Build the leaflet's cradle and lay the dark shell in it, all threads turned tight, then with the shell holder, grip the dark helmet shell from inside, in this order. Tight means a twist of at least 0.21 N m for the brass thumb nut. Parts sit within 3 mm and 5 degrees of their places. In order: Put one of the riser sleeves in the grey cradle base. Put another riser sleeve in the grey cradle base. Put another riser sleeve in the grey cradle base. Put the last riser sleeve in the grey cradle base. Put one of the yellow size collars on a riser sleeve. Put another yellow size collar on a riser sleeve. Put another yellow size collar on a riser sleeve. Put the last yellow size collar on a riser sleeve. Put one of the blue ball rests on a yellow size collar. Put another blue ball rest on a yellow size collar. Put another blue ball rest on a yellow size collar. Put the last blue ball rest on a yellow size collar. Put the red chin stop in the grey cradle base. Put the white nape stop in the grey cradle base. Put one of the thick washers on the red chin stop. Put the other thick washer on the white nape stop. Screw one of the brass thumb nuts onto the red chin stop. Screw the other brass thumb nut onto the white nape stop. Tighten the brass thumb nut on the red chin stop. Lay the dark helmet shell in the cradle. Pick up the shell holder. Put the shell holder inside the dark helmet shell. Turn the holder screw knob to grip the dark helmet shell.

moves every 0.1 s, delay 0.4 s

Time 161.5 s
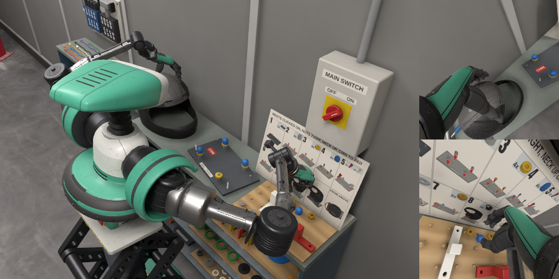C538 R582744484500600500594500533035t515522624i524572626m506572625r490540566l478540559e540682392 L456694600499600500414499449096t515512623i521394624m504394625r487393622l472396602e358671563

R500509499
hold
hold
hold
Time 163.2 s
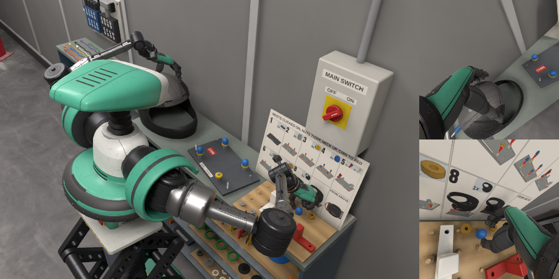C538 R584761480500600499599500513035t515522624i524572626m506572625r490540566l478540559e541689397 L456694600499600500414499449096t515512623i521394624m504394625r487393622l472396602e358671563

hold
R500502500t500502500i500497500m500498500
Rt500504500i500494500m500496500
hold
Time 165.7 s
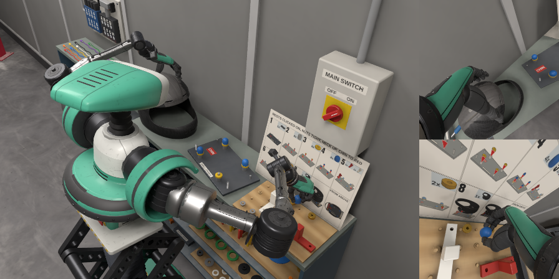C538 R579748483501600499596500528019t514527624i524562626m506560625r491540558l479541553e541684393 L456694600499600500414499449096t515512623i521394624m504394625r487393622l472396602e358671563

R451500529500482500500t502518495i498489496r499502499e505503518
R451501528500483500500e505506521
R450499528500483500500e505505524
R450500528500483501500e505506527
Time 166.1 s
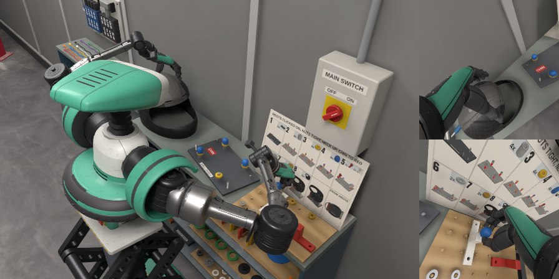C538 R559744495501600499586500552019t514527624i524562626m506560625r490541557l478542551e542684397 L456694600499600500414499449096t515512623i521394624m504394625r487393622l472396602e358671563

R451500529500483501500e504506530
R450500529500482500500e503507532
R451501528500482500500e501507534
R455504526500484500500e500507532
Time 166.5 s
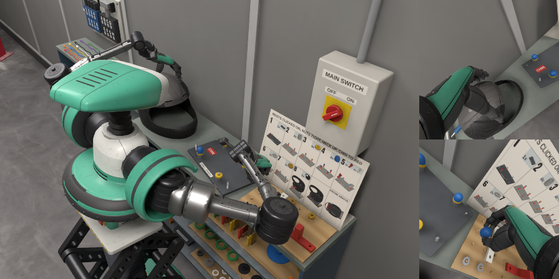C538 R538744506501600499570500571019t514527624i524562626m506560625r490543556l478542551e544686407 L456694600499600500414499449096t515512623i521394624m504394625r487393622l472396602e358671563

R461508523501486500500e498507529
R472513516501489501500
R483515508500492501500
R493510503500496500500
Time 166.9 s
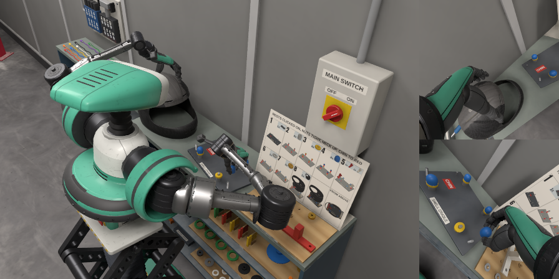C538 R518745518502600499551500586019t514527624i524562626m506560625r490543556l478542551e545689421 L456694600499600500414499449096t515512623i521394624m504394625r487393622l472396602e358671563

R498503501
R500500500
hold
hold
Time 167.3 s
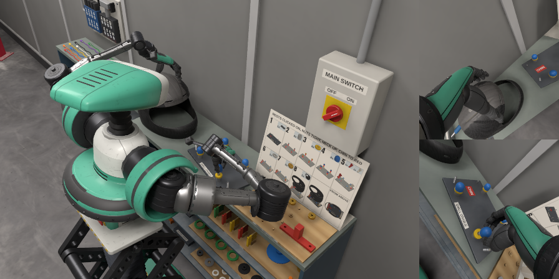C538 R510750522501600499540500592019t514527624i524562626m506560625r490543556l478542551e544692427 L456694600499600500414499449096t515512623i521394624m504394625r487393622l472396602e358671563

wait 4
R499504500
R499507501
R499507501
R500505500
R500504499
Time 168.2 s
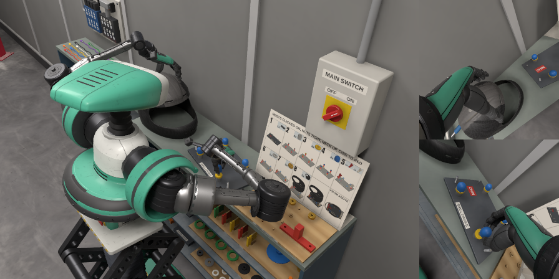C538 R510750522501600499540500592019t514527624i524562626m506560625r490543556l478542551e544692427 L456694600499600500414499449096t515512623i521394624m504394625r487393622l472396602e358671563

R500504500
R500504500
R500504500
hold
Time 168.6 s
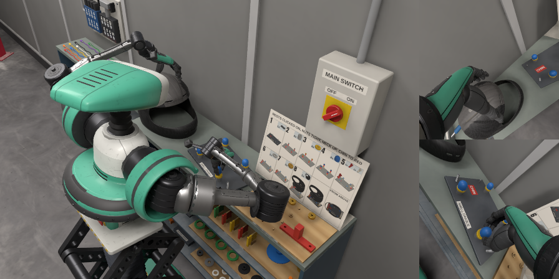C538 R509753523501600499540500592019t514527624i524562626m506560625r490543556l478542551e543694427 L456694600499600500414499449096t515512623i521394624m504394625r487393622l472396602e358671563

hold
Rt502519495m500494498
hold
R499502499t503523493i498487496m500492497
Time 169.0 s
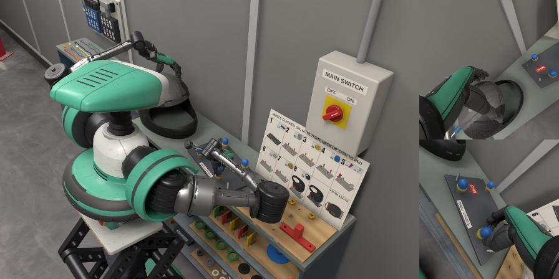C538 R510754523502600499540500592019t514527624i524562625m506560625r490543556l478542551e543694427 L456694600499600500414499449096t515512623i521394624m504394625r487393622l472396602e358671563

R499504499t505534486i497481493m500486494
R499507499t506538483i496479491m499484492
R499510499t506540482i496477491m499482492
R499508500t507538482m499481490
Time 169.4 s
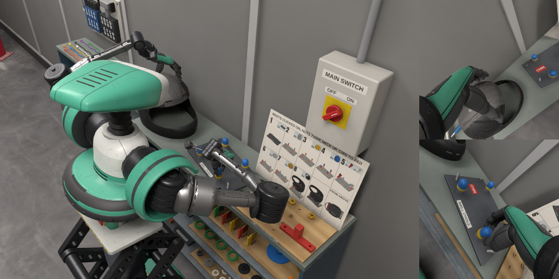C538 R510754523502600499540500592019t514527624i524562625m506560625r490543556l478542551e543694427 L456694600499600500414499449096t515512623i521394624m504394625r487393622l472396602e358671563

R499508500
R499509500
R499509500
Rt511538483i491481491m499481491
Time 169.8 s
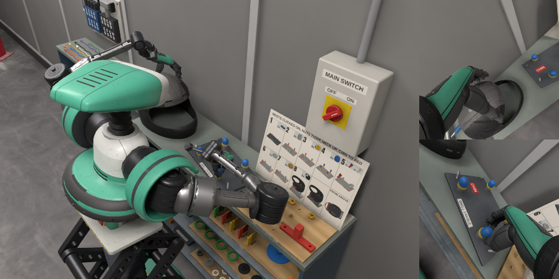C538 R510756523502600499540500592016t512529624i528559625m506561625r490543556l478542551e543695427 L456694600499600500414499449096t515512623i521394624m504394625r487393622l472396602e358671563

hold
Rt512538482m498482492
Rt508539482i496479491m496482491
hold
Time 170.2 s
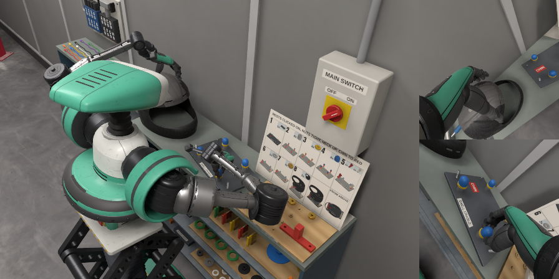C538 R510757523502600500540499592015t510529623i528558625m507560625r490543556l478542551e543696427 L456694600499600500414499449096t515512623i521394624m504394625r487393622l472396602e358671563

hold
R497504499
R497501499
R497498500
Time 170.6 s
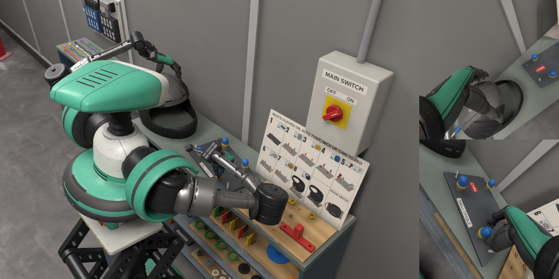C538 R510757523502600500540499592017t512528624i523561626m510560624r490543556l478542551e543696427 L456694600499600500414499449096t515512623i521394624m504394625r487393622l472396602e358671563

R496495500
R496495500
hold
hold
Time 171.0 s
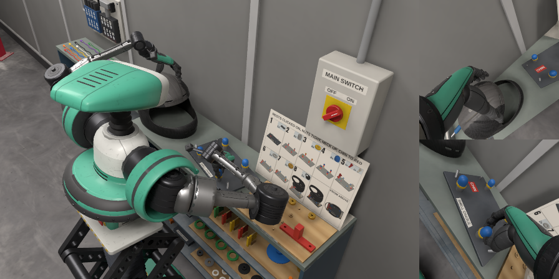C538 R510757523502600499541500591017t512528624i523561626m510560625r490543556l478542551e543696427 L456694600499600500414499449096t515512623i521394624m504394625r487393622l472396602e358671563

hold
R498501499t512538483m495481490
R498504499
R498506499
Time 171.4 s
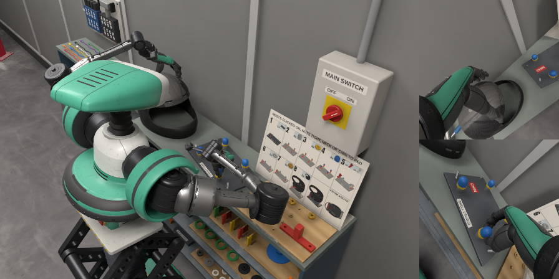C538 R510756523502600499540500592016t509529623i523561626m510560625r490543556l478542551e543695427 L456694600499600500414499449096t515512623i521394624m504394625r487393622l472396602e358671563

R498507500
R498509499
R498511499
R498511499e499501501
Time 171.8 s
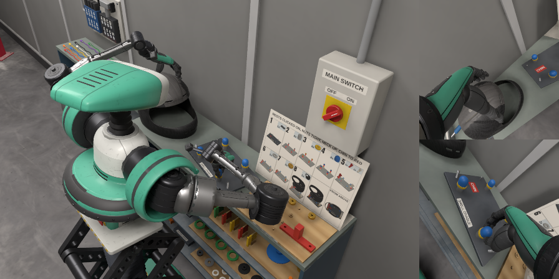C538 R510757523502600499540500592016t510529623i523561626m509560625r490543556l478542551e543696427 L456694600499600500414499449096t515512623i521394624m504394625r487393622l472396602e358671563

Rt509539483m496482492
hold
hold
hold
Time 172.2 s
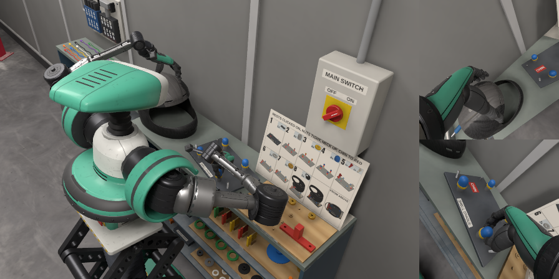C538 R510757523502600500540499592016t510529623i523560625m509559624r490543556l478542551e542696427 L456694600499600500414499449096t515512623i521394624m504394625r487393622l472396602e358671563

R499505499
R498501499
R498498500
R498495500
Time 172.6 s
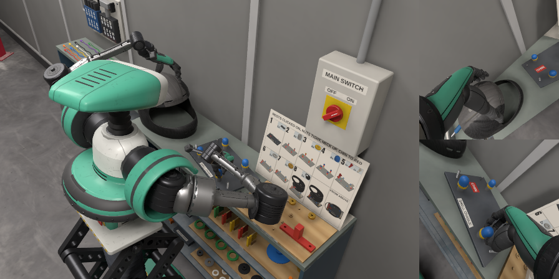C538 R510758523502600500540499592013t508530623i523561625m501554623r490543556l478542551e542696427 L456694600499600500414499449096t515512623i521394624m504394625r487393622l472396602e358671563

R498494500
Rt510535483i497476490
R498495501
hold
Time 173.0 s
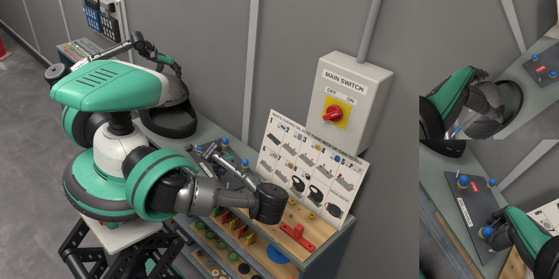C538 R510757522501600499540500592012t509531623i523563626m501554623r490543556l478542551e543695427 L456694600499600500414499449096t515512623i521394624m504394625r487393622l472396602e358671563

Rt508535483i489477490m503494496
Ri488483493m503492495
R497495503t506526490i490486495m503493496
Rt501509497i497493498m500496498
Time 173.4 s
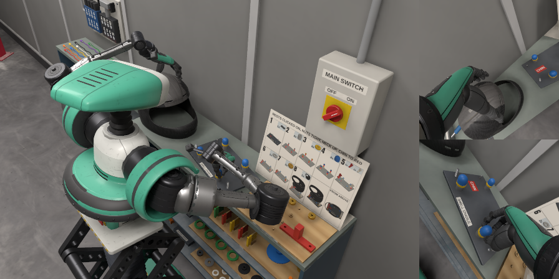C538 R510757522501600499541501591007t510533623i533559625m502551622r490543556l478542551e543695427 L456694600499600500414499449096t515512623i521394624m504394625r487393622l472396602e358671563

Rt499499500i503496499m498499500
Rt499499500i503498499m498500500
Rt500499500i502499499m499502500
Rt500499499i502501499m499503499
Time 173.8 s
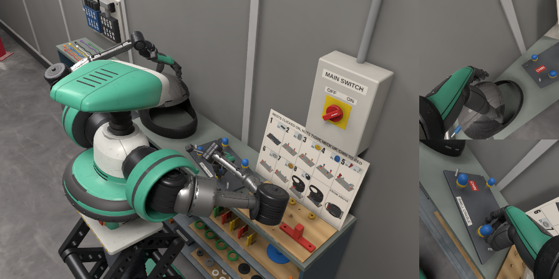C538 R511757522502600499541500591010t512532623i529564626m504552622r490543556l478542551e543695426 L456694600499600500414499449096t515512623i521394624m504394625r487393622l472396602e358671563

Rt502496500i499506500m500508501r500499502l500499502
Rt504491500i496510500m501516501r500499504l501498503
Rt506490501i493508500m504519502r501497505l501498505
Rt504494501i495504500m506515501r500499506l500499503
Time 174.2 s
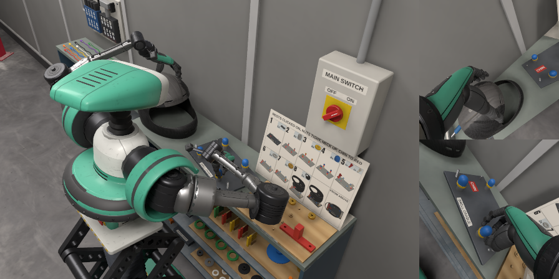C538 R510756522501600499540500592015t510529623i533563625m501555623r490543556l478542551e543695427 L456694600499600500414499449096t515512623i521394624m504394625r487393622l472396602e358671563

R500497500t502500501i496501500m504504501
R501487500i497500500m502498500r500501503l500500502
R502476497500501500500t500503500m500496500r500500502
R511471488500503500500r500500502
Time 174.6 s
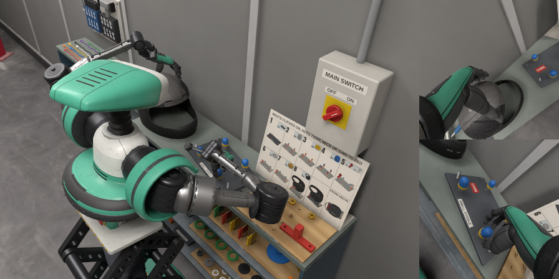C538 R509756523501600499540500592038t515519624i527572625m504574625r490540562l479539556e543695427 L456694600499600500414499449096t515512623i521394624m504394625r487393622l472396602e358671563

R522474476500505500500l500500502e506482470
R531482467500506501500e504483458
R535491463500506501500e500486451
R537497461500506500500l501500501
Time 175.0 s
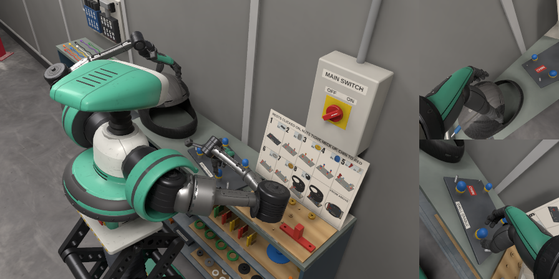C538 R511748521501600499542500591035t515522624i524572625m506571625r490540565l478539557e544692425 L456694600499600500414499449096t515512623i521394624m504394625r487393622l472396602e358671563

R537499461499506500500
R536500461499507500500
R536500461500507500500
R537501460500506501500
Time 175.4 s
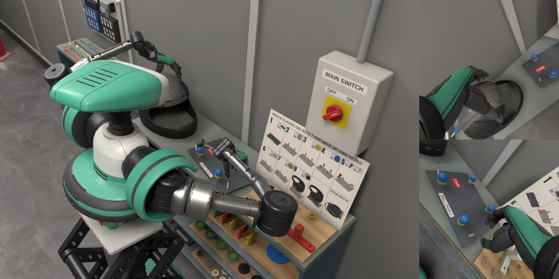C538 R525743506501600500549500587034t515522624i524572625m506571625r490541566l478539559e544686405 L456694600499600500414499449096t515512623i521394624m504394625r487393622l472396602e358671563

R538500460500506501500
R537500461500507500500
R536500461500507500500
R536500461499506500500
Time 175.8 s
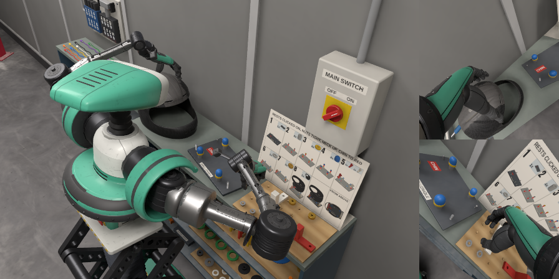C538 R540743490500600500557500582034t515522624i524572625m506571625r490541566l479539560e538682386 L456694600499600500414499449096t515512623i521394624m504394625r487393622l472396602e358671563

R537499461499506500500
R538500461500507500500
R537501461500507500500
R533502464500506500500
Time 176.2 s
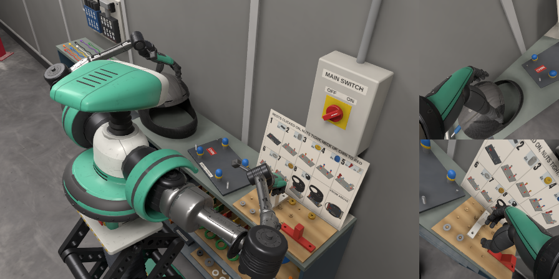C538 R555743474500600500565501576034t515522624i524572625m506571625r490541566l479539560e529678372 L456694600499600500414499449096t515512623i521394624m504394625r487393622l472396602e358671563

R528503469500505500500
R521505477500504500500
R515507485500503500500
R507506492
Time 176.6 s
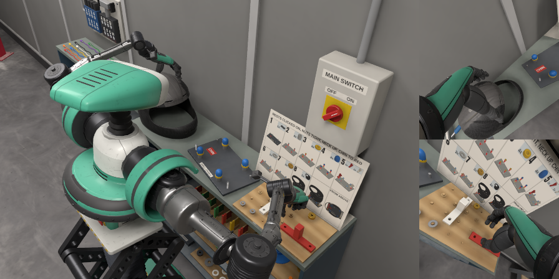C538 R571744458499600500571501570034t515522624i524572625m506571625r490541566l479539560e522674365 L456694600499600500414499449096t515512623i521394624m504394625r487393622l472396602e358671563

hold
R500500500
hold
hold
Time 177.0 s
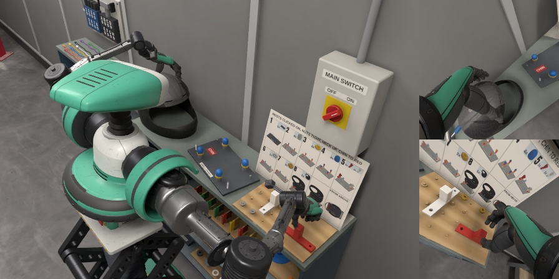C538 R577746451499600500574501567034t515522624i524572625m506571625r490541566l479539560e520673363 L456694600499600500414499449096t515512623i521394624m504394625r487393622l472396602e358671563

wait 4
R500506500
R500511500499501500500
R500514499
R500513500
R500512500
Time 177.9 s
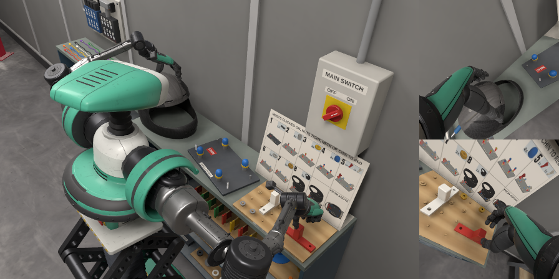C538 R577746451499600500574501567034t515522624i524572625m506571625r490541566l479539560e521674364 L456694600499600500414499449096t515512623i521394624m504394625r487393622l472396602e358671563

R500511500
R500509500
R500507500
R500504499
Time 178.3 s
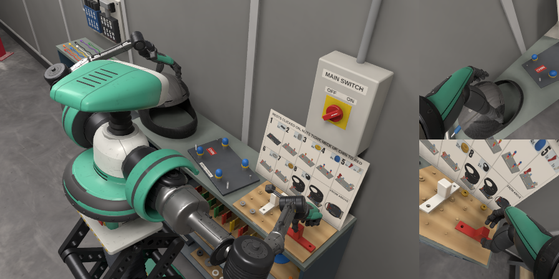C538 R577752451499600499575501566034t515522624i524572625m506571625r490541566l479539560e522675365 L456694600499600500414499449096t515512623i521394624m504394625r487393622l472396602e358671563

hold
R500500500
hold
Rt500502500i500498500m500498500
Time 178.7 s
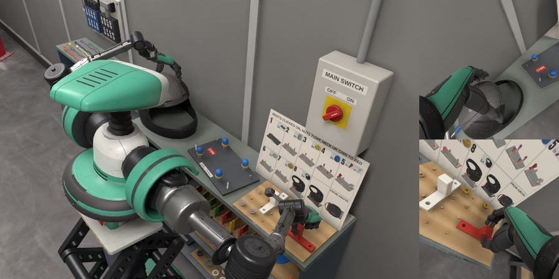C538 R577756451499600499575501566034t515522624i524572625m506571625r490541566l479539560e523675366 L456694600499600500414499449096t515512623i521394624m504394625r487393622l472396602e358671563

Rt500504500i500495500m500496500
hold
Rt500504500i500495500m500496500
Rt500504500i500495500m500496500
Ri500495500m500496500
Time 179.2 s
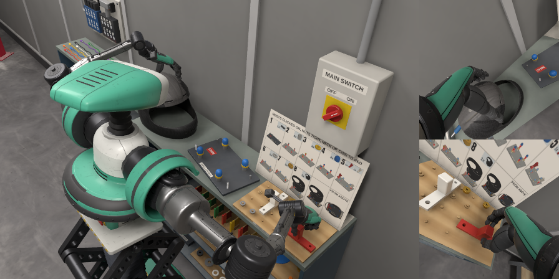C538 R577756451499600499575501566030t515524624i524570625m506569625r490541566l479539560e523675366 L456694600499600500414499449096t515512623i521394624m504394625r487393622l472396602e358671563

Rt499500500i499500500m500501500
Rt500508498i499497499m500498499r500500499l500500499
Rt501517495i499493497m500494497r500500497l500500497
Rt502523492i499489496m500490496
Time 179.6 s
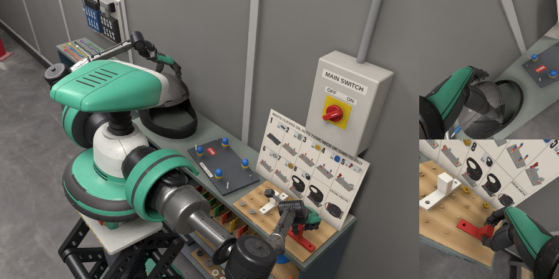C538 R578756451499600499575501566023t515526625i524565626m506565625r490541566l479539560e523675366 L456694600499600500414499449096t515512623i521394624m504394625r487393622l472396602e358671563

R500499500t502521493r500500497l501500497
R500495500i498489497m500490496r500500497l501501498
R500489500l501501498
R499483500500498500500r500500497l500500498
R498477502500496500500l500500498
